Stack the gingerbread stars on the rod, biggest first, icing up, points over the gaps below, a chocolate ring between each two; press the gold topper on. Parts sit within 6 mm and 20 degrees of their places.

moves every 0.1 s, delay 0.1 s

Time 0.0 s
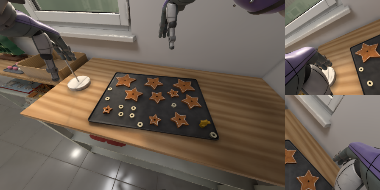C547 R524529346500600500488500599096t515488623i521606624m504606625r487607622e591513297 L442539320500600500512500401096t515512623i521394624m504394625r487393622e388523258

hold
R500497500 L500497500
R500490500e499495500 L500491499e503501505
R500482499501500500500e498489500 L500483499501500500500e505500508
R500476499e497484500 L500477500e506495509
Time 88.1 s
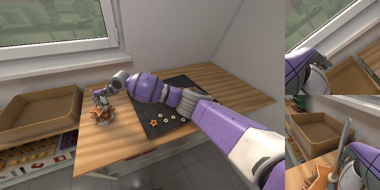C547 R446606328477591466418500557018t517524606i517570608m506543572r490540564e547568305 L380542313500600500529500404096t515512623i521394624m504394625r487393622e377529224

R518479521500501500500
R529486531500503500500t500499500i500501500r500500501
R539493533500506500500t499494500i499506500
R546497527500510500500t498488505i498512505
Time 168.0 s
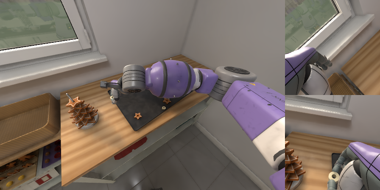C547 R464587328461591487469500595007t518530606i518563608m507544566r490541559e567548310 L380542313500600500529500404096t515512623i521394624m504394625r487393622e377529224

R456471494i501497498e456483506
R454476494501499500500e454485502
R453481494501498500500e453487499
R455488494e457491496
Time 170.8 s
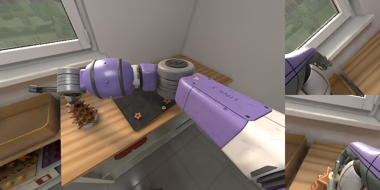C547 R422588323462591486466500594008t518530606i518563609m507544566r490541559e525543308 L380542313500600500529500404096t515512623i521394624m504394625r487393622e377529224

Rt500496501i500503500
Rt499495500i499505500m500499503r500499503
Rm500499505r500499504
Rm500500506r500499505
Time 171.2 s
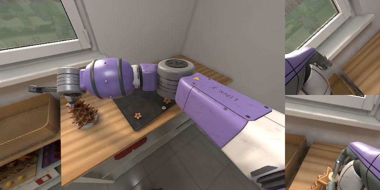C547 R422588323462591486466500594014t518526607i518567608m507544567r490541560e525543308 L380542313500600500529500404096t515512623i521394624m504394625r487393622e377529224

R501498500m500500504r500500504
R507488503m500500503
R515478506
R531481511500502500500
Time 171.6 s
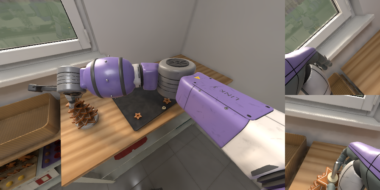C547 R423585323462591486466500594018t517524606i517570608m507544573r490540565e526542309 L380542313500600500529500404096t515512623i521394624m504394625r487393622e377529224

R545491514500504500500t500498500i500502500
R551501514500507500500t499496500i499504500
R552508513499511500500e544504504
R552515510499515499500e540506501
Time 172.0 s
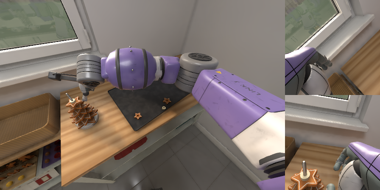C547 R440581329460591489472499596020t517522606i517571608m507543574r490541566e542541312 L380542313500600500529500404096t515512623i521394624m504394625r487393622e377529224

R551518508500518499500e536509498
R551520508500519500500e534512496
R550520508499519500500e533512494
R550520508499519499500e531511493
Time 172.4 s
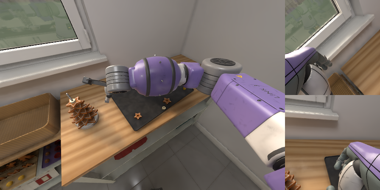C547 R463588333459591499497499600024t516520606i516574608m507543574r490541566e560545312 L380542313500600500529500404096t515512623i521394624m504394625r487393622e377529224

R551519509500519499500e530510491
R550520508500519499500e530511490
R551520508500519500500e529510488
R550520508500519500500e528509487
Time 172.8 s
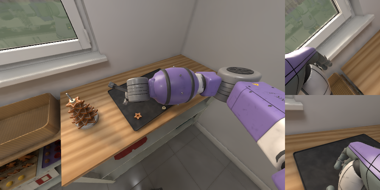C547 R485596337460591510525500597024t516520606i516574608m507543574r490541566e574550308 L380542313500600500529500404096t515512623i521394624m504394625r487393622e377529224

R549519508500519499500e526508487
R549520508500519499500e524508486
R550519509500519500500e524507485
R550518509500519500500e523505485
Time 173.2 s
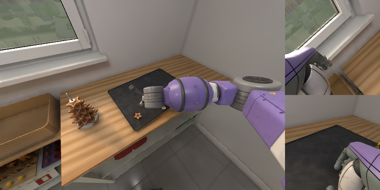C547 R508605341465591521552500585024t516520606i516574608m507543574r490541566e586554302 L380542313500600500529500404096t515512623i521394624m504394625r487393622e377529224

R551520508500519499500e521505485
R549519508500519499500e519504485
R549519508500519500500e517504485
R543517508500516500500e514503488
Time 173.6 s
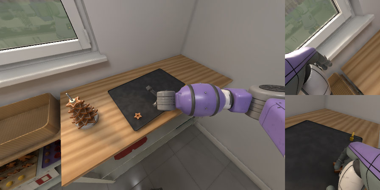C547 R530613345473591530574500567024t516520606i516574608m507543574r490541566e596556295 L380542313500600500529500404096t515512623i521394624m504394625r487393622e377529224

R536514506500514500500e511502491
R520507503500508500500
R508502502500503499500
hold
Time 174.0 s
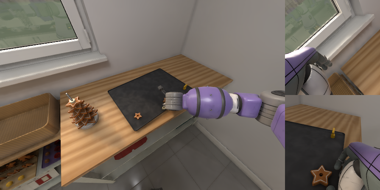C547 R545619348479591535586500551024t516520606i516574608m507543574r490541566e601556291 L380542313500600500529500404096t515512623i521394624m504394625r487393622e377529224

R499500500
hold
hold
R499506509
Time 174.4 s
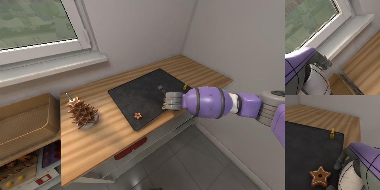C547 R546619348480591535586500551024t516520606i516574608m507543574r490541566e600556291 L380542313500600500529500404096t515512623i521394624m504394625r487393622e377529224

R498511518
R498513517
R499514510
R500514504
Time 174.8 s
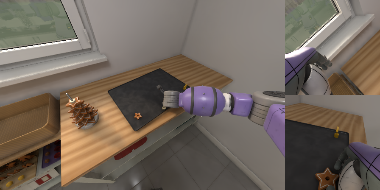C547 R545624354480591535586500551024t516520606i516574608m507543574r490541566e598558292 L380542313500600500529500404096t515512623i521394624m504394625r487393622e377529224

R500512501t501502500i501497500
R500509500t501504500i501495500
R500504500i501495500
R500503500t500504500i500495500
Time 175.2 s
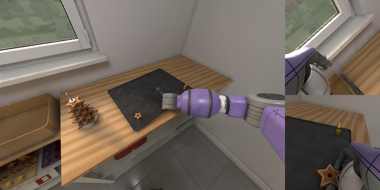C547 R545628355480591535586499551020t517522606i517570608m507543574r490540565e596561293 L380542313500600500529500404096t515512623i521394624m504394625r487393622e377529224

Rt500499500i500499499
Rt500502499i500497498m500500499
R500503500500500501500t500505498i501494497m500500497r500500497
R500501500t500507498i501493497
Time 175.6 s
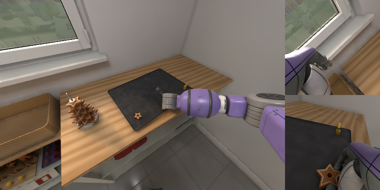C547 R545628355480592535586499551018t517522606i517569607m507544573r490540565e596561293 L380542313500600500529500404096t515512623i521394624m504394625r487393622e377529224

R500493500i501493498m500500497
R499482500t500507498i501492497m500500497r500500497e504489501
R500468500t501505499i501494499m500500497r500500497e506483502
R498461499t500502499i500496499m500500497e507483502
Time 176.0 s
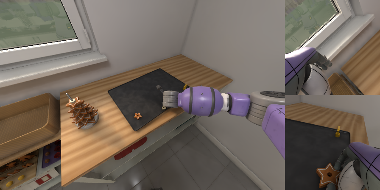C547 R545622355480591535586500551017t517524606i517569607m507544569r490541562e597559293 L380542313500600500529500404096t515512623i521394624m504394625r487393622e377529224

R487463496500496500500m500500497r500501497e502486504
R475467493500492500500t500503499i501495498m500500497e496489507
R464474489500489500500t500502499i501496499m500500497r500501498e490493511
R457480487500486500500m500501498r500501499e484496513
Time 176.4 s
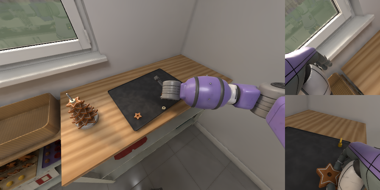C547 R538607352477591534582500557017t517524606i517569608m507544566r490541558e598553295 L380542313500600500529500404096t515512623i521394624m504394625r487393622e377529224

R454480486500485500500e481496514
R453480486499485500500m500501500e478495515
R453481486499485500500e476496515
R455481487500486500500e476495514
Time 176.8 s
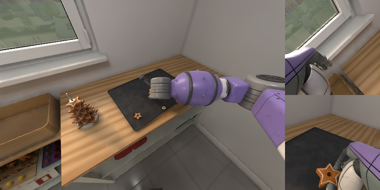C547 R517598346470591527567500574018t517524606i517569608m507545564r490542558e589551301 L380542313500600500529500404096t515512623i521394624m504394625r487393622e377529224

R454481487500485500500e474494514
R453481486500485500500e473493513
R454481486500485501500e471492512
R454481487500485501500e471491511
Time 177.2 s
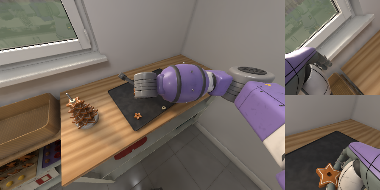C547 R496590340465591520549499587018t517524606i517569608m507545565r490542558e578548307 L380542313500600500529500404096t515512623i521394624m504394625r487393622e377529224

R454481487500485500500i501495498e469491510
R454480486500485500500e468490509
R454481486500486501500e468490507
R453481486500485501500t500503499e467490505
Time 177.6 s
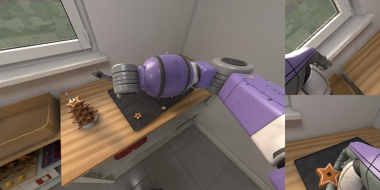C547 R476581333461592511528500596018t517524606i518569608m507545565r490542558e564544311 L380542313500600500529500404096t515512623i521394624m504394625r487393622e377529224

R453481487500485500500e467489503
R454483487500485500500e467490502
R452484487500485501500t500502499i500496499e466491500
R453488489500486501500t500503499i500495499e467493498
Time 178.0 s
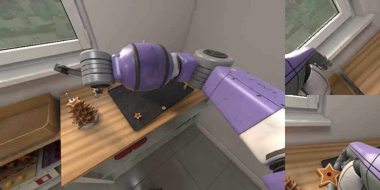C547 R455573327460592502505500600018t517524607i518569608m507545565r490542558e549539313 L380542313500600500529500404096t515512623i521394624m504394625r487393622e377529224

R454492491500486501500r500500499e468495496
R462498493500489500500t500504498i501494497m500500499r500501499e473498495
R478499496500494500500t500505498i501493497
R493500499t500506498i501492497r500501499
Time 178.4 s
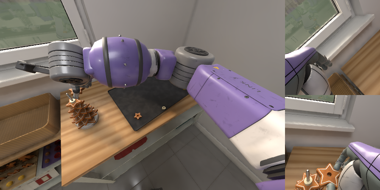C547 R437571323460592495487500599018t517524607i517569608m507545564r490543557e535537312 L380542313500600500529500404096t515512623i521394624m504394625r487393622e377529224

Rt500505498i501493498m500500499
R501501500500500501500t500503499i501495499
Rt500502499i501496499r500499501
R498500500i501496498m500500501
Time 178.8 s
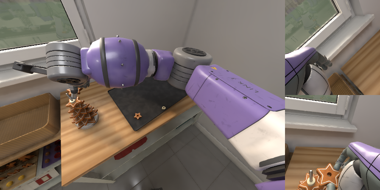C547 R436571323460591494486500599018t517524607i517569608m507545563r490543556e533537311 L380542313500600500529500404096t515512623i521394624m504394625r487393622e377529224

R483500501501499496500e481484496
R470500501501498493500m500500502r500500501e464477490
R471500500501499494500e467485489
R482502500501499497500t500504498i501494498m499500500
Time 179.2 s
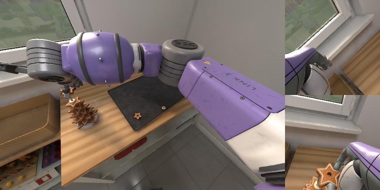C547 R428571323466594494485500599018t517524607i517569608m507545565r490543557e526532309 L380542313500600500529500404096t515512623i521394624m504394625r487393622e377529224

R493506501501500498500t499503499i500495499m500500499r500500499
R499507501t499502499i500496499
R500509500500500500500r500499500
R499511500m500500501r500500501
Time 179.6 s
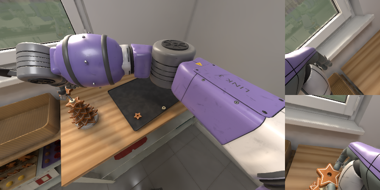C547 R425573323468595495484500599018t516524607i517569608m506545564r490543557e520531307 L380542313500600500529500404096t515512623i521394624m504394625r487393622e377529224

R500518500t500502499
R500525500
R500523500
R500516500i501497499
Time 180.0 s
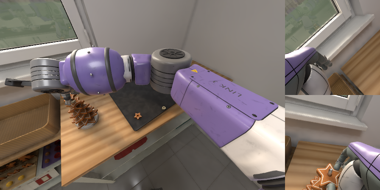C547 R425582323468595495484500599018t517524607i517569608m506545565r490542558e520536307 L380542313500600500529500404096t515512623i521394624m504394625r487393622e377529224

R500508500t500501500i500499500
Rt500499500i500501500
Rt500498500
Rt500497500i500502500
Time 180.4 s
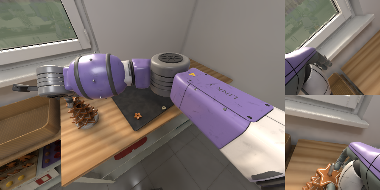C547 R425585323468595495484500599019t517523607i517570609m506545565r490542558e520538307 L380542313500600500529500404096t515512623i521394624m504394625r487393622e377529224

Ri500503500
Rt499496500i499504500
Rt499498500m500499504r500499503
R501498500t500499500i500502499m500500506r500499505
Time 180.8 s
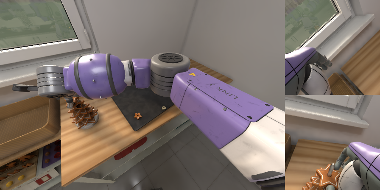C547 R425585323468595495484500599024t516520607i516573609m506545565r490542558e520538307 L380542313500600500529500404096t515512623i521394624m504394625r487393622e377529224

R508487501i500501499m500499507r500499505
R518478502m500500505r500499505
R534483505500502500500m500499503
R548492507500504500500t500502500i500497500m500500502r500499503
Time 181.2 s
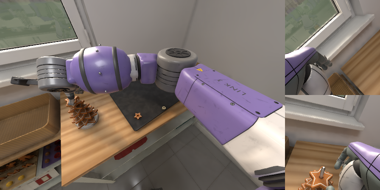C547 R430579324468595495485500599025t516519607i516575608m506544573r490541564e524536309 L380542313500600500529500404096t515512623i521394624m504394625r487393622e377529224

R554503508500507500500t500501500i500498500
R554512506499511501500t500503499i501496499m500500499r500500499e545507507
R552519505499514501500t500503500i500498500m500500501r500500501e540510503
R551522504500516500500t500501499i500497499m499500500r500500499e536513500
